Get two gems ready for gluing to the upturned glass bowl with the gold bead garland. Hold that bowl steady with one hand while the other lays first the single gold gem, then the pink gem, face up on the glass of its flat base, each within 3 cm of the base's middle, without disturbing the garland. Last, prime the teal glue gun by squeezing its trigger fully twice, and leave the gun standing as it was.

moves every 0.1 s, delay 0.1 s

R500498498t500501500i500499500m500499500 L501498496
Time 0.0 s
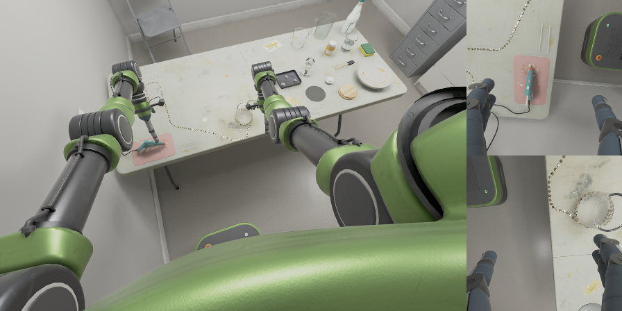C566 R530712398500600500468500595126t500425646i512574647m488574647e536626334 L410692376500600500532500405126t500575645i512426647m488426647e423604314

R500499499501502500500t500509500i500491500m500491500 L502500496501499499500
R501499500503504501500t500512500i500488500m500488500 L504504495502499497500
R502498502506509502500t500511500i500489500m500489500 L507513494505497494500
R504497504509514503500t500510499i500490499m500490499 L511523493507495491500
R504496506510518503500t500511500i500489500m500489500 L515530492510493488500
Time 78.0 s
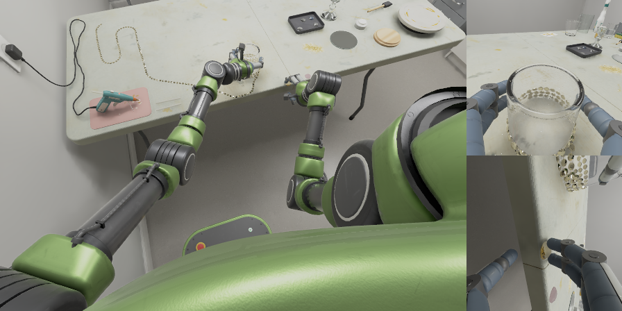C566 R557668404474547584486412545039t500456645i512512647m488511646e551652285 L514652426529534590595500470086t500552645i512450646m488447646e460621298

Rt500505500
R500500498t500505500
Rt500505500
R500500497t500505500
R500499497t500505500
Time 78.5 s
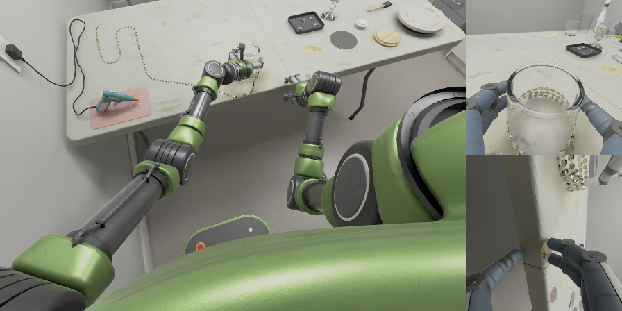C566 R557669404474547584486412545032t500463645i512513647m488512647e551652285 L514652426529534590595500470086t500552645i512450646m488447646e460621298

R500499497t500505500
R500499497t500505500
R500500497t500505500
R500500497t500505500
Rt500505500
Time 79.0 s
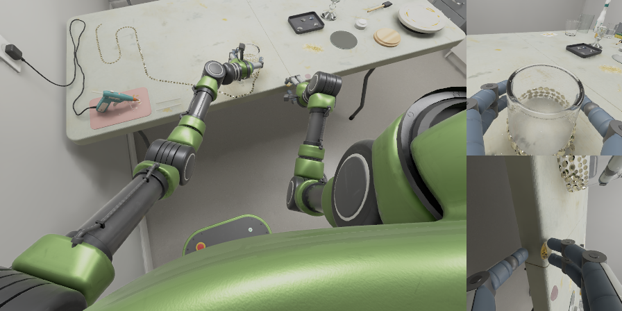C566 R558669403474547584486412545024t500471646i512513647m488512647e551652284 L514652426529534590595500470086t500552645i512450646m488447646e460621298

R500499498t500505500
Rt500505500
Rt500505500
Rt500505500
Rt500505500
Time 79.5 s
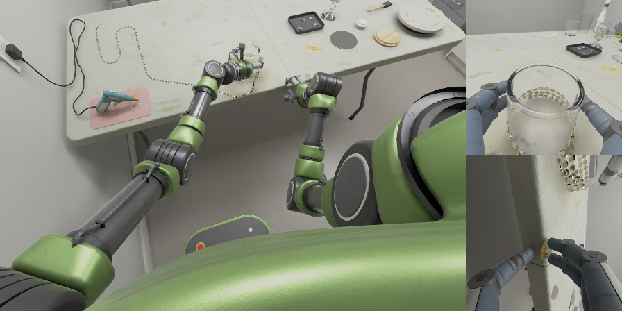C566 R558669403474547584486412545018t500477646i512513647m488512647e551652283 L514652426529534590595500470086t500552645i512450646m488447646e460621298

Rt500505500
Rt500505500
Rt500505500
Rt500505500
Rt500505500
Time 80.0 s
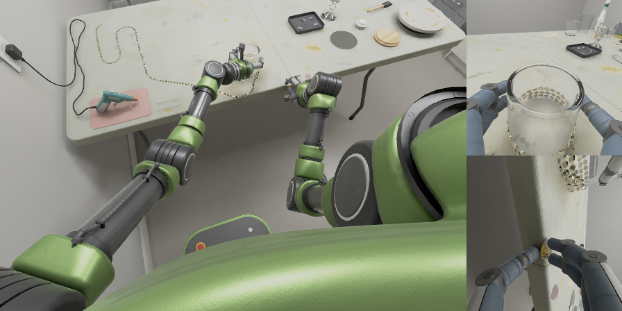C566 R558669403474547584486412545010t500485646i512513647m488512647e551652283 L514652426529534590595500470086t500552645i512450646m488447646e460621298

Rt500505500
Rt500505500
Rt500505500
Rt500501500i500497499
Rt500506497i500492497m500495498
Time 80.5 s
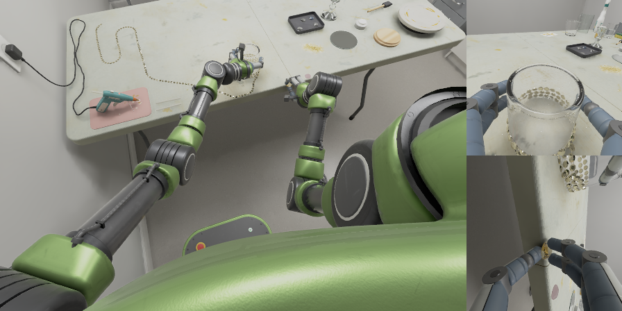C566 R558669403474547584486412545005t500491646i512513647m488512647e551652283 L514652426529534590595500470086t500552645i512450646m488447646e460621298

Rt500511494i500488495m500490496
Rt500514492i500486494m500488495
Rt500513493
R500500499t500512494
Rt500511495
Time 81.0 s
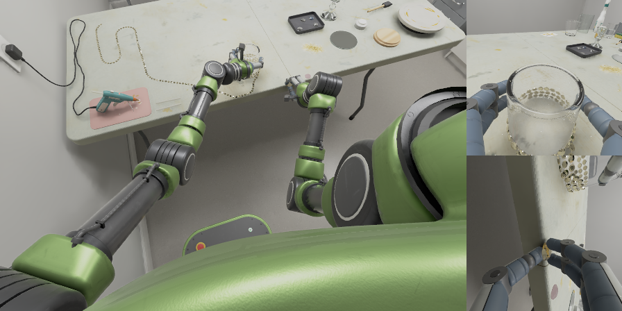C566 R558668403474547584486412545001t500493644i512511647m488511646e551652283 L514652426529534590595500470086t500552645i512450646m488447646e460621298

hold
hold
hold
hold
hold
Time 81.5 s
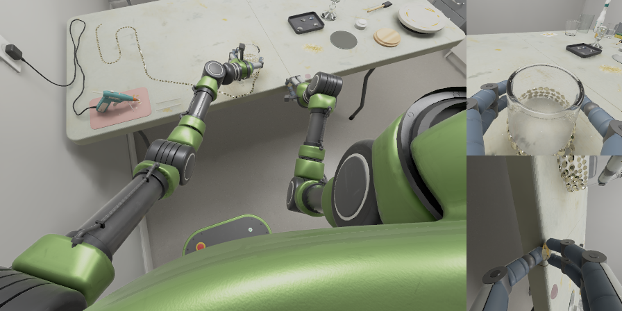C566 R558668403474547584486412545001t500493644i512511647m488511646e551652283 L514652426529534590595500470086t500552645i512450646m488447646e460621298

hold
hold
hold
hold
hold
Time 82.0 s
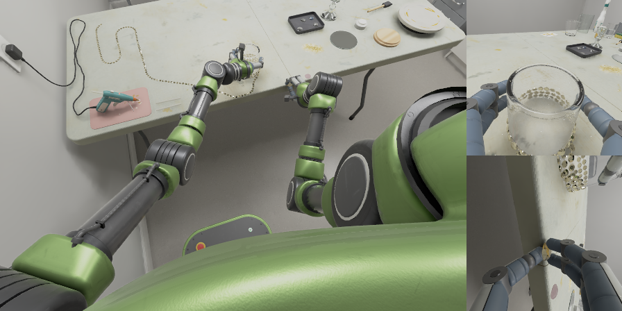C566 R558668403474547584486412545001t500493644i512511647m488511646e551652283 L514652426529534590595500470086t500552645i512450646m488447646e460621298

hold
hold
hold
hold
hold
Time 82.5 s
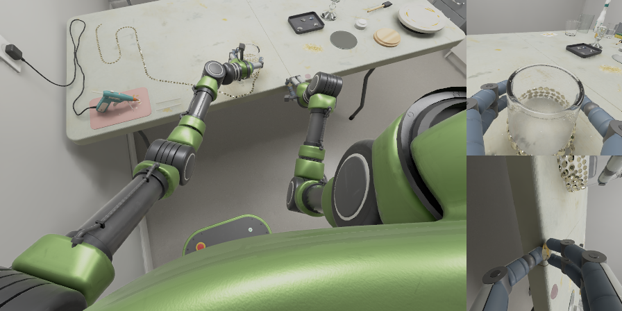C566 R558668403474547584486412545001t500493644i512511647m488511646e551652283 L514652426529534590595500470086t500552645i512450646m488447646e460621298

hold
hold
hold
hold
Rt500510495i500486494m500488495
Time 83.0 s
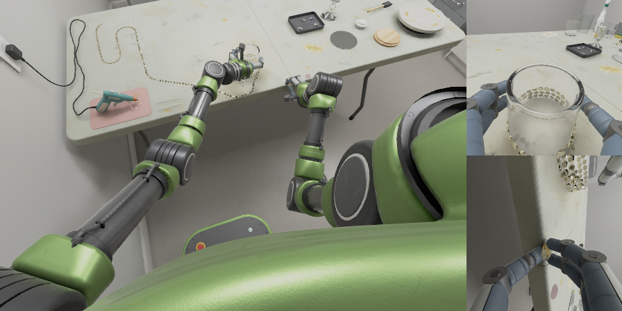C566 R558668403474547584486412545001t500493644i512511647m488511646e551652283 L514652426529534590595500470086t500552645i512450646m488447646e460621298

hold
hold
hold
hold
hold
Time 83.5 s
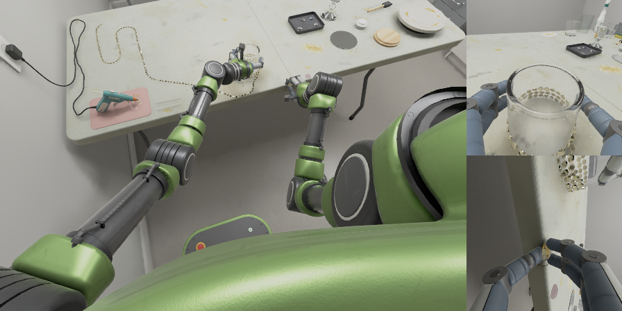C566 R558668403474547584486412545001t500493644i512511646m488510646e551652283 L514652426529534590595500470086t500552645i512450646m488447646e460621298

hold
hold
hold
hold
hold
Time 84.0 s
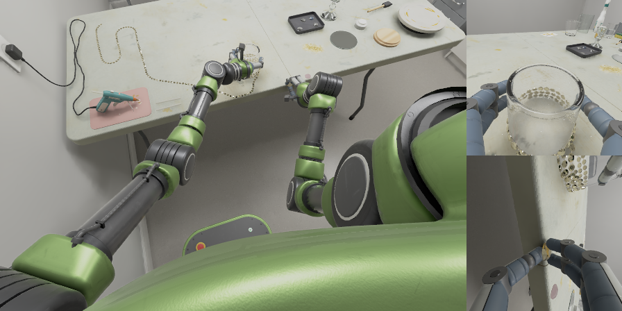C566 R558668403474547584486412545001t500493644i512511646m488510646e551652283 L514652426529534590595500470086t500552645i512450646m488447646e460621298

hold
hold
hold
hold
hold
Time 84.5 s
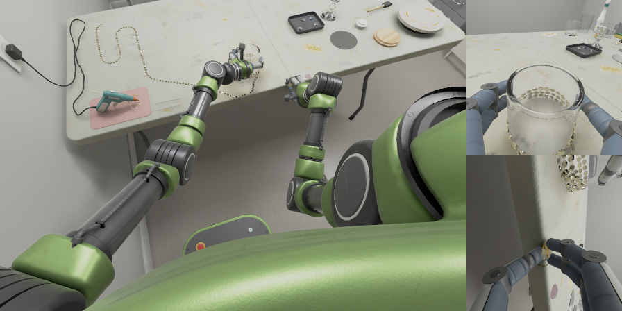C566 R558668403474547584486412545001t500493644i512511646m488510646e551652283 L514652426529534590595500470086t500552645i512450646m488447646e460621298

hold
hold
hold
hold
hold
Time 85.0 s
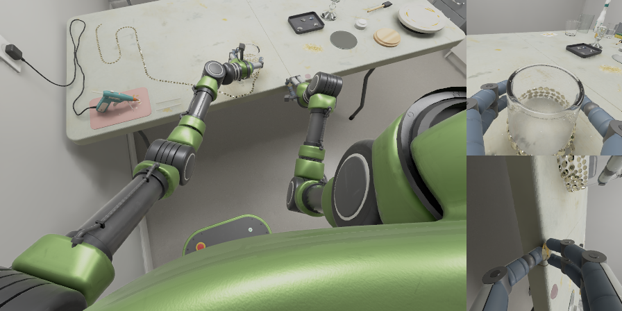C566 R558668403474547584486412545001t500493644i512511646m488510646e551652283 L514652426529534590595500470086t500552645i512450646m488447646e460621298

hold
Rt500509496m500488495
hold
hold
hold
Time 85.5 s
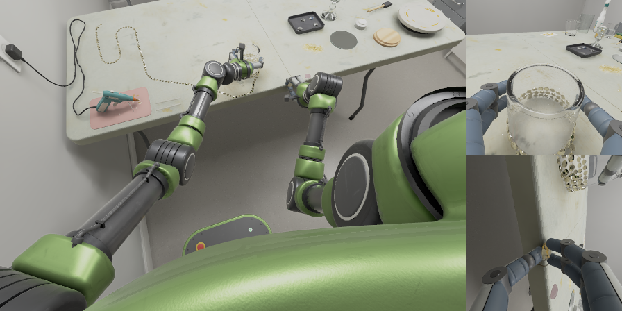C566 R558668403474547584486412545001t500493644i512511646m488510646e551652283 L514652426529534590595500470086t500552645i512450646m488447646e460621298

hold
hold
hold
hold
hold
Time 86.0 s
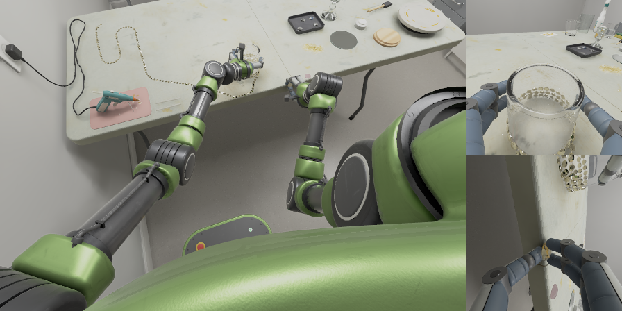C566 R558668403474547584486412545001t500493644i512511646m488510646e551652283 L514652426529534590595500470086t500552645i512450646m488447646e460621298

hold
hold
hold
hold
hold
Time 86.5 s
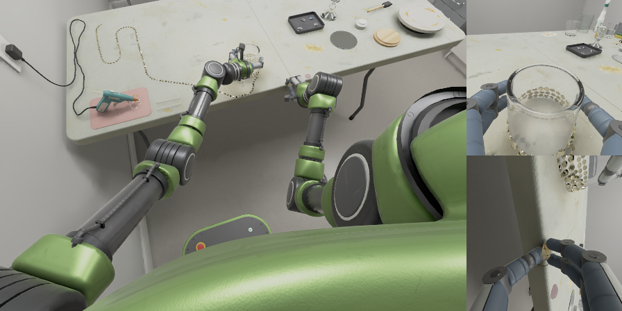C566 R558668403474547584486412545001t500493644i512511646m488510646e551652283 L514652426529534590595500470086t500552645i512450646m488447646e460621298

hold
hold
hold
hold
hold
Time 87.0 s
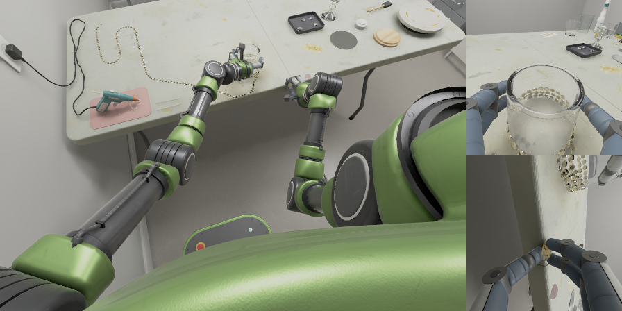C566 R558668403474547584486412545001t500493644i512511646m488510646e551652283 L514652426529534590595500470086t500552645i512450646m488447646e460621298

hold
hold
hold
hold
hold
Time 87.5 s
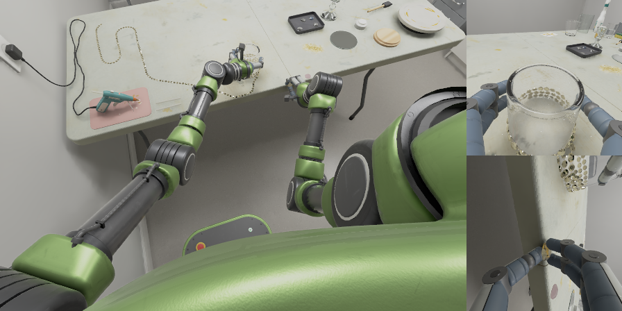C566 R558668403474547584486412545001t500493644i512511646m488510646e551652283 L514652426529534590595500470086t500552645i512450646m488447646e460621298

hold
hold
hold
hold
hold
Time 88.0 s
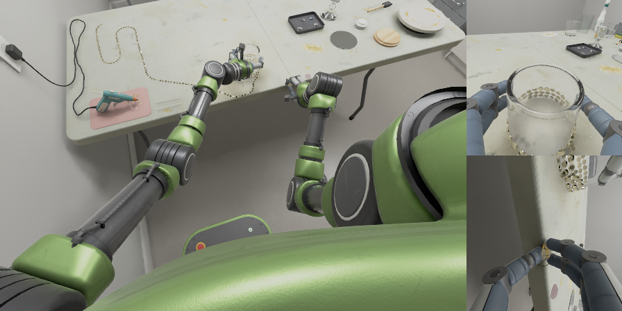C566 R558668403474547584486412545001t500493644i512511646m488510646e551652283 L514652426529534590595500470086t500552645i512450646m488447646e460621298

hold
hold
hold
Ri500486494m500487494
hold
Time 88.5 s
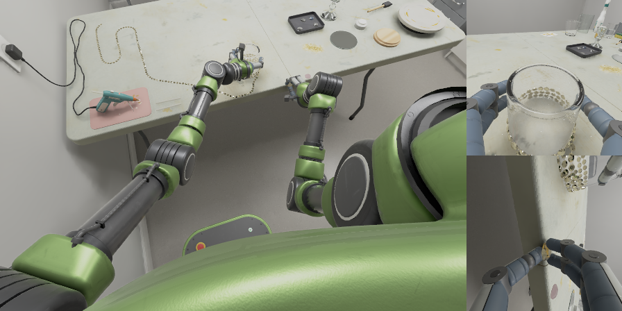C566 R558668403474547584486412545001t500493644i512511646m488510646e551652283 L514652426529534590595500470086t500552645i512450646m488447646e460621298

hold
hold
hold
hold
hold
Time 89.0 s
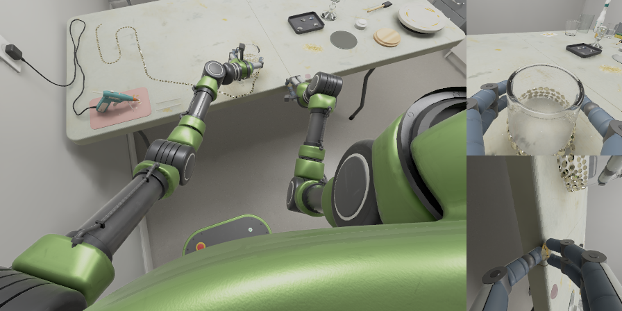C566 R558668403474547584486412545001t500493644i512511646m488510645e551652283 L514652426529534590595500470086t500552645i512450646m488447646e460621298

hold
hold
hold
hold
hold
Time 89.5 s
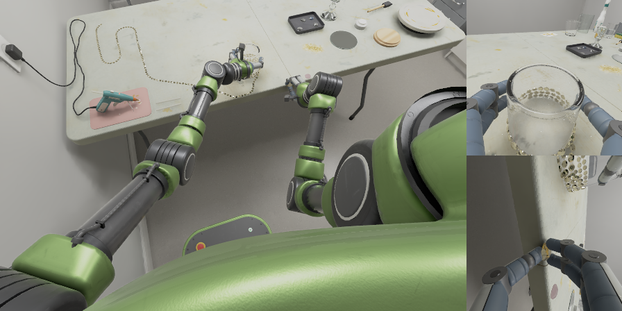C566 R558668403474547584486412545001t500493644i512511646m488510645e551652283 L514652426529534590595500470086t500552645i512450646m488447646e460621298

hold
hold
hold
hold
R499494499
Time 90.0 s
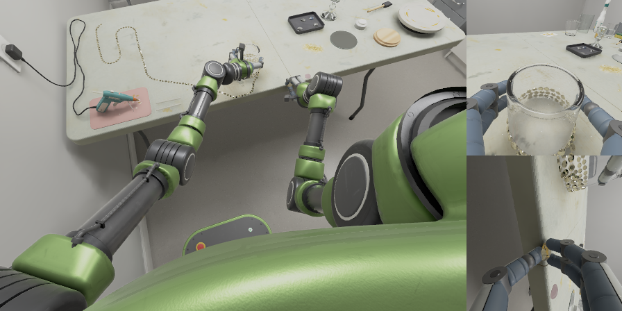C566 R558668403474547584486412545001t500493644i512511646m488510645e551652283 L514652426529534590595500470086t500552645i512450646m488447646e460621298

R499486500499499500500
R497476502499496500500
R494470505500491500500t500507497i500490496m500492496
R491470509500486499500t500509497m500493497
R488474512499482499500
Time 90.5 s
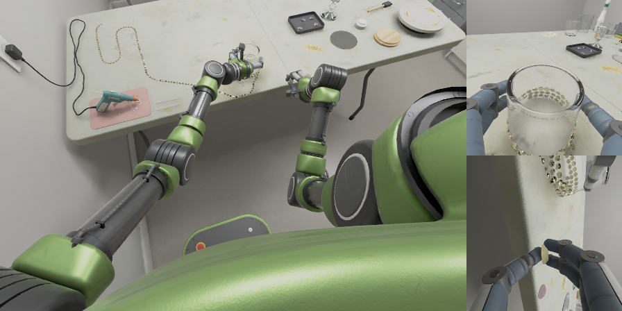C566 R557661404469548582483412545000t500492645i512508645m488507644e552651287 L514652426529534590595500470086t500552645i512450646m488447646e460621298

R487478514499479498500
R486479515499478499500
R486479515499477498500
R485479515499477499500
R485480515498477498500
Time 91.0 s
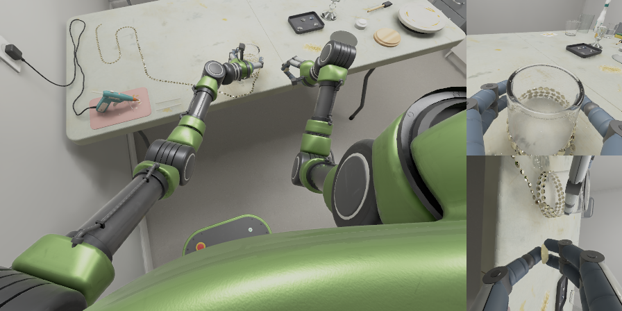C566 R550652411445550567467413538000t500492645i512508646m488507645e556645303 L514652426529534590595500470086t500552645i512450646m488447646e459621298

R484480515498478499500
R485479516499478498500
R485479516499478498500
R485479515499478498500
R485479515499478498500
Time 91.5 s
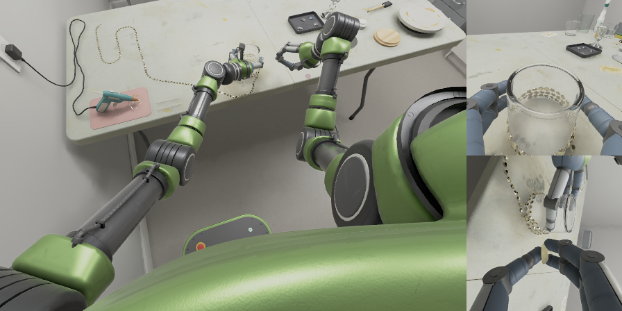C566 R544645416429553547456415528000t500492645i512508646m488507645e559637316 L514652426529534590595500470086t500552645i512450646m488447646e459621298

R484480515499478498500t500510495m500493497
R483481515499478498500
R479484511498479496500
R474488508498479494500
R469492504499480492500
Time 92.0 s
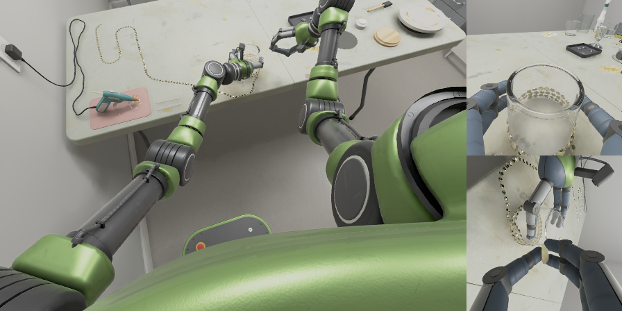C566 R537638422420556522446417515000t500492645i512508646m488507645e559623331 L514652426529534590595500470086t500552645i512450646m488447646e459621298

R465496502499481491500
R462501500499484491500
R461505499499487493500
R466509498500492495500
R473509498
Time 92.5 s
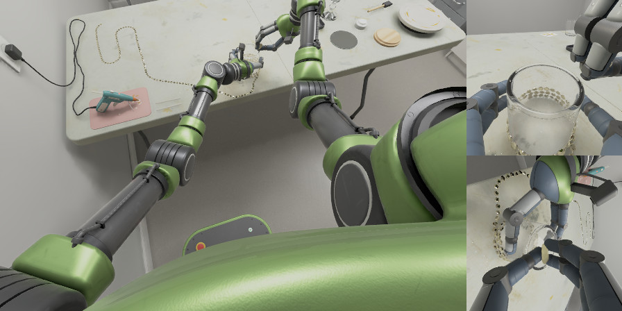C566 R522638423424565501435424501000t500492645i512508646m488507645e551614339 L514652425529534590595500470086t500552645i512450646m488447646e460621298

R484507498
hold
hold
hold
hold
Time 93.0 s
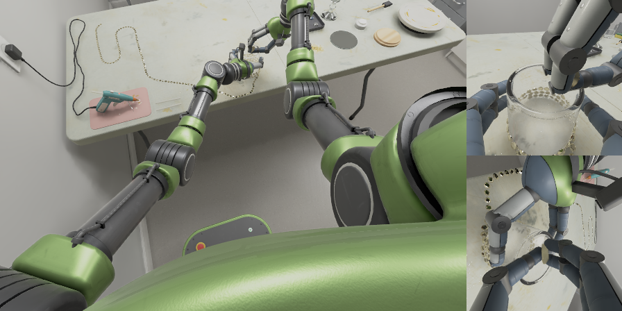C566 R517640422425566500434425500000t500492645i512508646m488507645e547614339 L514652425529534590595500470086t500552645i512450646m488447646e460621298

hold
R499498499500499500500
hold
hold
hold
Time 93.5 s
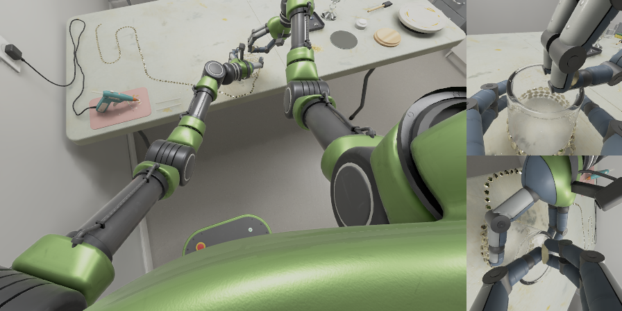C566 R517640423425566500434425499000t500492645i512508646m488507645e547614339 L514652425529534590595500470086t500552645i512450646m488447646e460621298

hold
hold
hold
hold
hold
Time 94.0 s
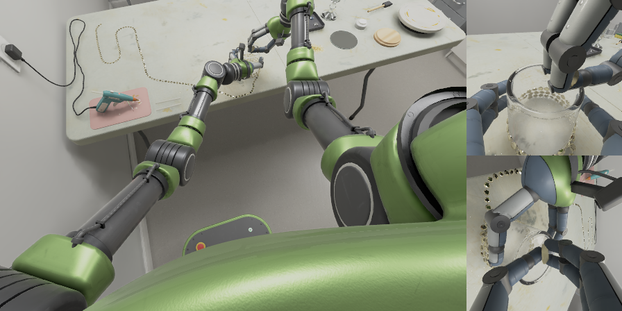C566 R517640423425566500434425499000t500492645i512508646m488507645e547614339 L514652425529534590595500470086t500552645i512450646m488447646e460621298

Rt500510495i500492497m500494498
hold
hold
hold
hold
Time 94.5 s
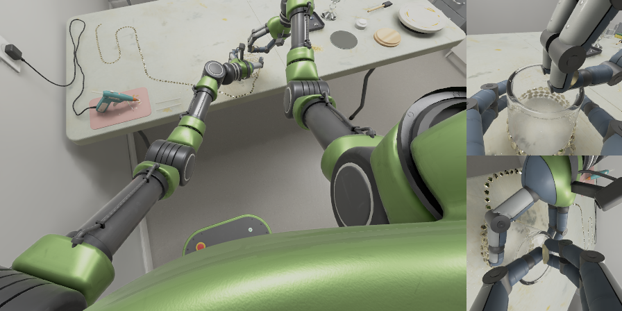C566 R517640423425566500434425499000t500493644i512509646m488508645e547614339 L514652425529534590595500470086t500552645i512450646m488447646e460621298

hold
hold
hold
hold
hold
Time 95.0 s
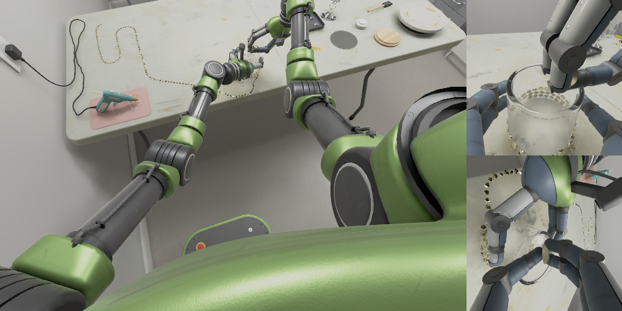C566 R517640423425566500434425499000t500493644i512509646m488508645e547614339 L514652425529534590595500470086t500552645i512450646m488447646e460621298

hold
hold
hold
hold
hold
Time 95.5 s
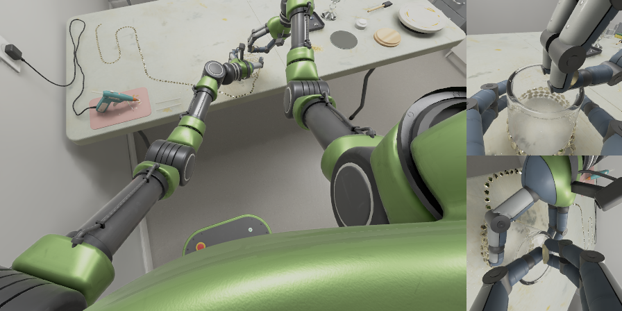C566 R517640423425566500434425499000t500493644i512509646m488508645e547614339 L514652425529534590595500470086t500552645i512450646m488447646e460621298

hold
hold
Lm500509501
hold
hold
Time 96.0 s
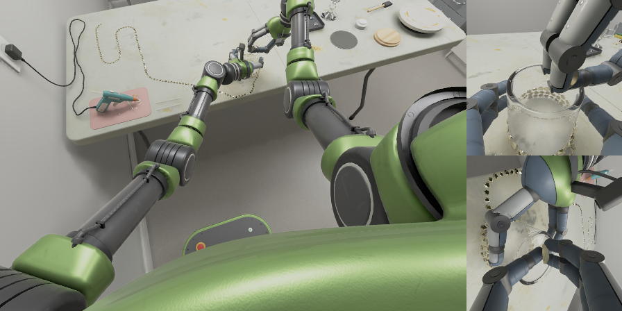C566 R517640423425566500434425499000t500493644i512509646m488508645e547614339 L514652425529534590595500470086t500552645i512450646m488447646e460621298

hold
hold
hold
hold
hold
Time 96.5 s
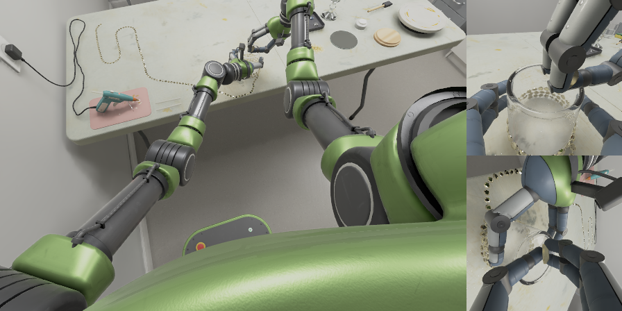C566 R517640423425566500434425499000t500493644i512509646m488508645e547614339 L514652425529534590595500470086t500552645i512450646m488447647e460621298

hold
hold
hold
hold
hold
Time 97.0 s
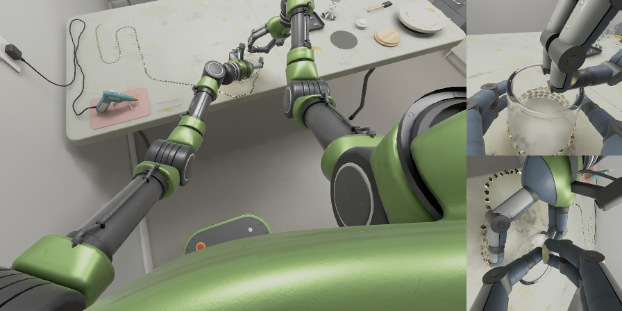C566 R517640423425566500434425499000t500493644i512509646m488508645e547614339 L514652425529534590595500470086t500552645i512450646m488447647e460621298

hold
hold
hold
hold
hold
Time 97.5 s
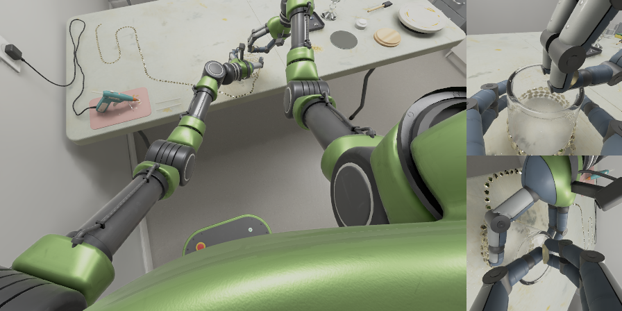C566 R517640423425566500434425499000t500493644i512509646m488508645e547614339 L514652425529534590595500470086t500552645i512450646m488447647e460621298

hold
hold
hold
hold
hold
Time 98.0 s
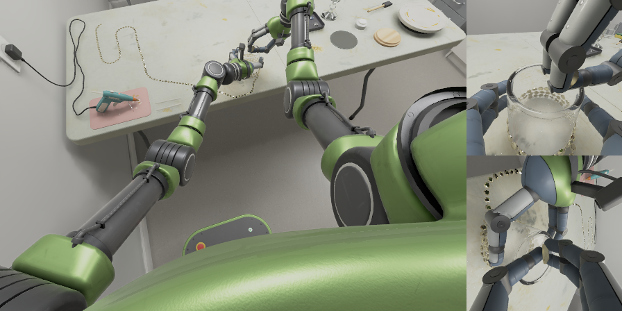C566 R517640423425566500434425499000t500493644i512509646m488508645e547614339 L514652425529534590595500470086t500552645i512450646m488447647e460621298

hold
hold
hold
hold
hold
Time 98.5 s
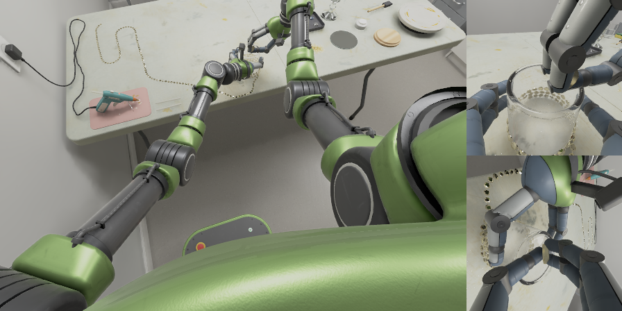C566 R517640423425566500434425499000t500493644i512509646m488508645e547614339 L514652425529534590595500470086t500552645i512450646m488447647e460621298

hold
hold
hold
hold
hold
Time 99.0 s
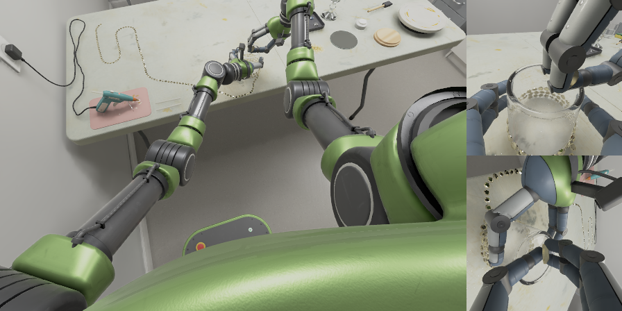C566 R517640423425566500434425499000t500493644i512509646m488508645e547614339 L514652425529534590595500470086t500552645i512450646m488447647e460621298

hold
hold
hold
hold
hold
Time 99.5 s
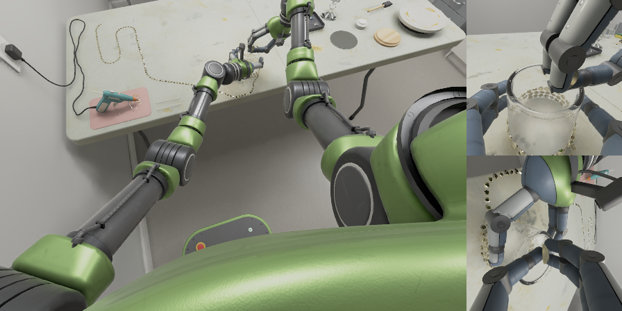C566 R517640423425566500434425499000t500493644i512509646m488508645e547614339 L514652425529534590595500470086t500552645i512450646m488447647e460621298

hold
hold
R499498499500500496500
R497497499500500492500
R496496499500499489500
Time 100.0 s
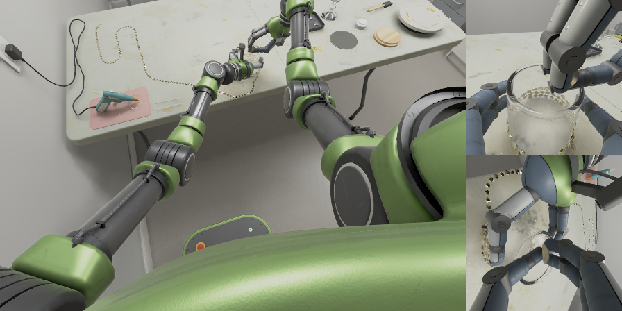C566 R517640423427569499431427499000t500493644i512509646m488508645e546613340 L514652425528534590595500470086t500552645i512450646m488447647e460621298

R496496499500499488500
R497497499500499491500
hold
hold
hold
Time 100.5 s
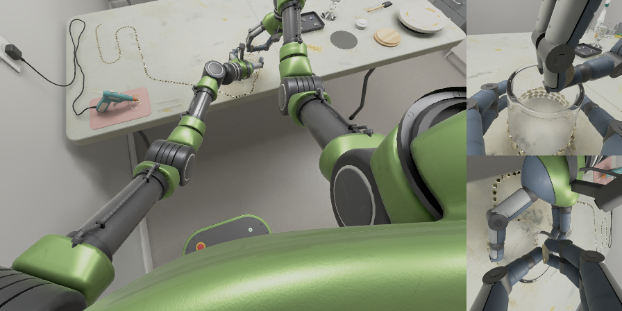C566 R516640423435576499424435499000t500493644i512509646m488508645e543612341 L514652425529534590595500470086t500552645i512450646m488447647e460621298

hold
hold
hold
hold
hold
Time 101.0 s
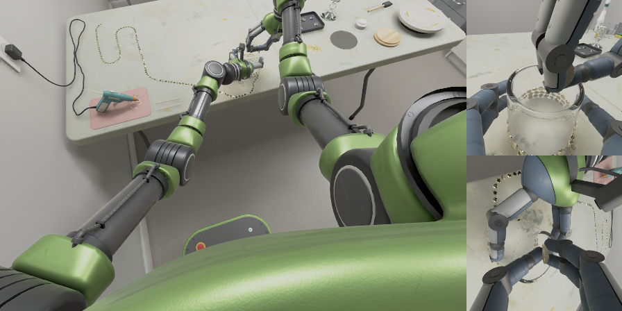C566 R516640423435576499424435499000t500493644i512509646m488508645e543611341 L514652425529534590595500470086t500552645i512450646m488447647e460621298

R499500498
R499502498
R499504498
R499505499
R500505499
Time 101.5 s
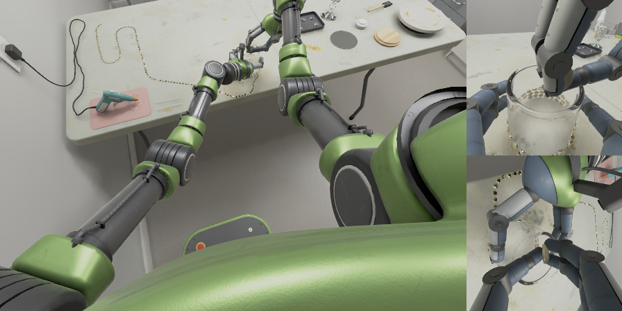C566 R516641422435576498424435499000t500493644i512509646m488508645e543612340 L514652425529534590595500470086t500552645i512450646m488447647e460621298

R500505499
R499498499t500511494i500490496m500491496
R499498499t500510495
hold
hold
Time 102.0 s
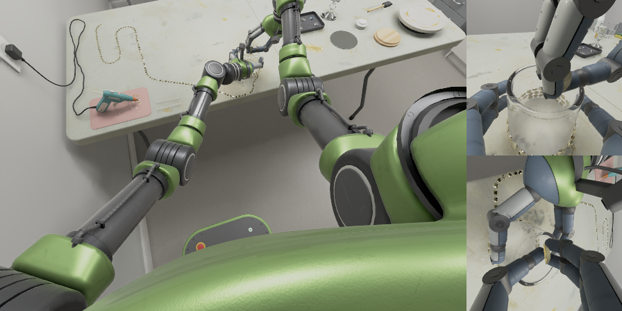C566 R516641423435576498424435499000t500494644i512509646m488509645e543612340 L514652426529534590595500470086t500552645i512450646m488447647e460621298

hold
hold
Rt500501500i500505499m500505499
Rt500501500
Rt500501500
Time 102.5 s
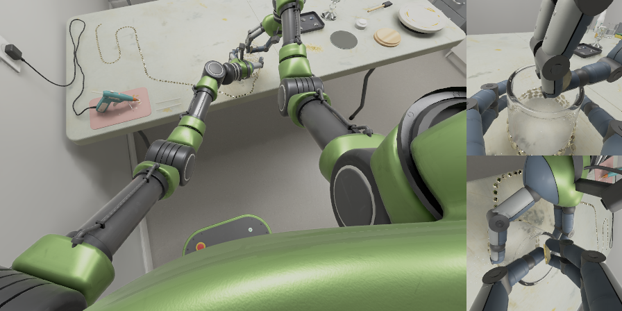C566 R516641423435576498424435499001t500494644i512512646m488512645e543612340 L514652425529534590595500470086t500552645i512450646m488447647e460621298

Ri500506500m500505499
Ri500505501m500506500
Rt500499500i500502501m500503501
Rt500499500i500498501m500500502
Rm500497501
